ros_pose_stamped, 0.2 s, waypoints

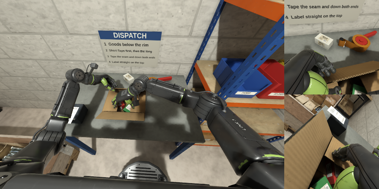R 450 136 895, 1 2 -100, 0 100 2, 96, tips 15 -11 123, 21 106 124, 3 107 125, -12 107 121, -28 105 102. L 551 206 958, -12 -64 -76, -99 -2 17, 30, tips 15 -24 124, 21 -69 126, 4 -70 125, -13 -72 121, -27 -72 109. Base. Head 3 50. Camera 101 6 1434, 64 3 -76, 5 -100 0
right_pose: {position: {x: 0.4496, y: 0.1360, z: 0.8953}, orientation: {x: 0.000, y: 1.000, z: 0.011, w: 0.004}}
right_gripper: {position: 0.0960}
right_thumb: {thumb_x: 0.0149, thumb_y: -0.0114, thumb_z: 0.1226}
right_index: {index_x: 0.0212, index_y: 0.1059, index_z: 0.1242}
right_middle: {middle_x: 0.0032, middle_y: 0.1071, middle_z: 0.1255}
right_ring: {ring_x: -0.0124, ring_y: 0.1069, ring_z: 0.1214}
right_little: {little_x: -0.0278, little_y: 0.1050, little_z: 0.1018}
left_pose: {position: {x: 0.5513, y: 0.2061, z: 0.9581}, orientation: {x: 0.688, y: -0.637, z: 0.186, w: 0.294}}
left_gripper: {position: 0.0303}
left_thumb: {thumb_x: 0.0151, thumb_y: -0.0238, thumb_z: 0.1241}
left_index: {index_x: 0.0210, index_y: -0.0686, index_z: 0.1255}
left_middle: {middle_x: 0.0041, middle_y: -0.0696, middle_z: 0.1251}
left_ring: {ring_x: -0.0126, ring_y: -0.0722, ring_z: 0.1214}
left_little: {little_x: -0.0274, little_y: -0.0721, little_z: 0.1092}
base: {forward: 0.0000, left: 0.0000, turn_left: 0.000}
head: {pan: 0.053, tilt: 0.868}

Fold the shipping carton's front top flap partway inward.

right_pose: {position: {x: 0.4428, y: 0.1213, z: 0.9240}, orientation: {x: 0.001, y: 0.999, z: 0.054, w: 0.001}}
right_thumb: {thumb_x: 0.0149, thumb_y: -0.0094, thumb_z: 0.1236}
right_index: {index_x: 0.0212, index_y: 0.1059, index_z: 0.1238}
right_middle: {middle_x: 0.0035, middle_y: 0.1074, middle_z: 0.1249}
right_ring: {ring_x: -0.0124, ring_y: 0.1066, ring_z: 0.1212}
right_little: {little_x: -0.0278, little_y: 0.1050, little_z: 0.1021}
left_pose: {position: {x: 0.5381, y: 0.2058, z: 0.9406}, orientation: {x: 0.692, y: -0.632, z: 0.168, w: 0.306}}
left_gripper: {position: 0.0302}
left_thumb: {thumb_x: 0.0152, thumb_y: -0.0239, thumb_z: 0.1238}
left_index: {index_x: 0.0209, index_y: -0.0699, index_z: 0.1253}
left_middle: {middle_x: 0.0041, middle_y: -0.0695, middle_z: 0.1249}
left_ring: {ring_x: -0.0119, ring_y: -0.0691, ring_z: 0.1214}
left_little: {little_x: -0.0275, little_y: -0.0718, little_z: 0.1092}
base: {forward: -0.0001, left: -0.0001, turn_left: 0.000}
